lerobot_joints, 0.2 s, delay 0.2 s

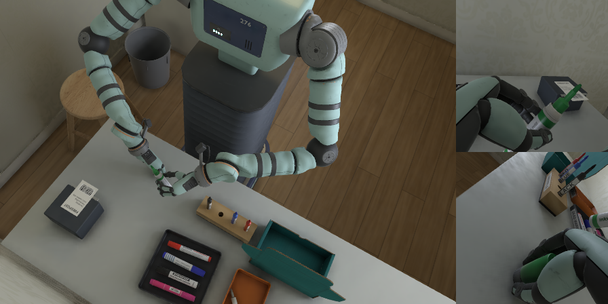R joints 43 40 -67 91 81 -46 -14, 416 -71 15, 0 0 -100, 26 97 0, 22, tips 13 23 105, 18 57 105, 4 57 105. L joints 29 33 -45 102 42 -34 86, 474 2 143, -1 -84 -54, -100 1 0, 16, tips 14 -24 105, 19 -52 106, 4 -54 105. Torso joints 301. Base. Camera 803 296 1181, -44 -15 -89, -48 87 9
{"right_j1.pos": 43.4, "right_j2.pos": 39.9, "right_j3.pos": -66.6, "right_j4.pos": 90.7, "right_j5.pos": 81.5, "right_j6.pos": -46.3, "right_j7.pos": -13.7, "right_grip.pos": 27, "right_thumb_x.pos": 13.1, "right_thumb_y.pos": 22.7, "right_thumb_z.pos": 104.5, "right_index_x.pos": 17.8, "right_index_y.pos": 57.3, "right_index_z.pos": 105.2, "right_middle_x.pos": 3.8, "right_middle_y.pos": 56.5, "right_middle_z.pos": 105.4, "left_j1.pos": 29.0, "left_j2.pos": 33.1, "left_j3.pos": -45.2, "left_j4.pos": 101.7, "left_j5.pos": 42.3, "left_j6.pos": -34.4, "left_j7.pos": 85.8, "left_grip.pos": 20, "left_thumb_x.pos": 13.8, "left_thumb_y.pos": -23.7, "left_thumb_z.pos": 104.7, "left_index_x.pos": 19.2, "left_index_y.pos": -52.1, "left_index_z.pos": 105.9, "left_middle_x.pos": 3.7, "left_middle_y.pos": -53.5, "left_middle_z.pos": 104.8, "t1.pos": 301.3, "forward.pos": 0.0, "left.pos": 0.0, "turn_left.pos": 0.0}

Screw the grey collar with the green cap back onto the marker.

{"right_j1.pos": 44.8, "right_j2.pos": 42.0, "right_j3.pos": -66.2, "right_j4.pos": 94.4, "right_j5.pos": 82.7, "right_j6.pos": -48.2, "right_j7.pos": -12.1, "right_grip.pos": 4, "right_thumb_x.pos": 14.1, "right_thumb_y.pos": 38.8, "right_thumb_z.pos": 99.6, "right_index_x.pos": 17.3, "right_index_y.pos": 47.6, "right_index_z.pos": 102.3, "right_middle_x.pos": 3.8, "right_middle_y.pos": 52.0, "right_middle_z.pos": 103.5, "left_j1.pos": 29.0, "left_j2.pos": 33.1, "left_j3.pos": -45.2, "left_j4.pos": 101.7, "left_j5.pos": 42.3, "left_j6.pos": -34.4, "left_j7.pos": 85.8, "left_grip.pos": 1, "left_thumb_x.pos": 16.7, "left_thumb_y.pos": -40.7, "left_thumb_z.pos": 99.6, "left_index_x.pos": 17.7, "left_index_y.pos": -39.8, "left_index_z.pos": 101.6, "left_middle_x.pos": 3.1, "left_middle_y.pos": -49.7, "left_middle_z.pos": 103.2, "t1.pos": 301.3, "forward.pos": 0.0, "left.pos": 0.0, "turn_left.pos": 0.0}
